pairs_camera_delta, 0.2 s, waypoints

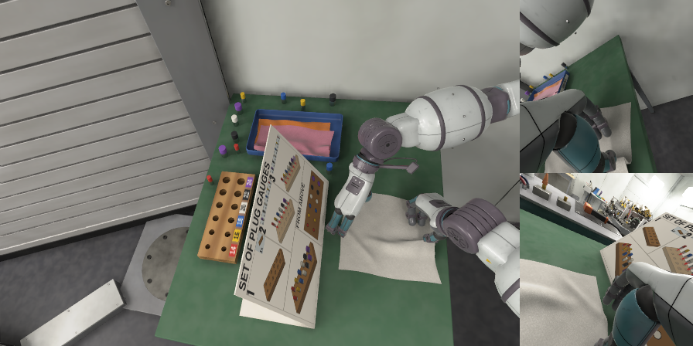R 243 132 963, 6 60 80, -65 63 -42, 62, tips 17 13 154, 29 95 154, 6 95 154. L 431 150 919, 6 63 77, 15 76 -63, 28, tips 22 -38 151, 30 -83 153, 6 -89 154. Base. Camera 945, -14 -52 -84

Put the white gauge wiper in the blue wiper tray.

R: position x=+3 y=+5 z=-8 rotation rx=+3.7 ry=-0.1 rz=-1.7 grip=-4 thumb thumb_x=+3 thumb_y=+6 thumb_z=+0 index index_x=+0 index_y=+1 index_z=+0 middle middle_x=+0 middle_y=+0 middle_z=+0 | L: position x=+0 y=+9 z=-10 rotation rx=+4.6 ry=+0.9 rz=-0.1 grip=+19 thumb thumb_x=-1 thumb_y=+13 thumb_z=+2 index index_x=+0 index_y=-9 index_z=+1 middle middle_x=+0 middle_y=-3 middle_z=+1 | base forward=+0 left=+0 turn_left=+0.0
